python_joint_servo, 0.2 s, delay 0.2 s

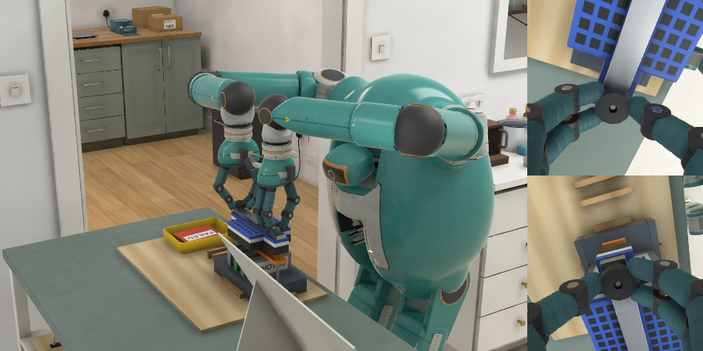R joints 98 41 -65 102 97 -98 -86, 413 -37 173, -1 0 -100, -98 22 1, 18, tips 0 -17 145, 12 17 146, -12 18 146. L joints 106 58 -79 110 106 -87 88, 412 119 175, -2 0 -100, -96 -26 1, 18, tips 0 18 145, 12 -16 147, -12 -17 146. Torso joints 478. Base. Camera 1219 1401 797, -49 -81 -32, -86 52 0
right.servo_j([1.706, 0.724, -1.132, 1.778, 1.695, -1.705, -1.493])
right.gripper.move(0.018)
right.move_thumb(0.000, -0.017, 0.145)
right.move_index(0.012, 0.017, 0.146)
right.move_middle(-0.012, 0.018, 0.146)
left.servo_j([1.847, 1.020, -1.385, 1.913, 1.847, -1.511, 1.541])
left.gripper.move(0.018)
left.move_thumb(0.000, 0.018, 0.145)
left.move_index(0.012, -0.016, 0.147)
left.move_middle(-0.012, -0.017, 0.146)
torso.move(0.478)
base.move(0.000, 0.000, 0.000)

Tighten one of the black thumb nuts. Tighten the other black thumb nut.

right.servo_j([1.738, 0.740, -1.172, 1.788, 1.719, -1.673, -0.564])
right.gripper.move(0.003)
right.move_thumb(0.000, -0.005, 0.141)
right.move_index(0.012, 0.009, 0.144)
right.move_middle(-0.012, 0.008, 0.143)
left.servo_j([1.797, 1.015, -1.317, 1.915, 1.817, -1.558, 0.625])
left.gripper.move(0.003)
left.move_thumb(0.000, 0.008, 0.141)
left.move_index(0.012, -0.009, 0.144)
left.move_middle(-0.012, -0.011, 0.144)
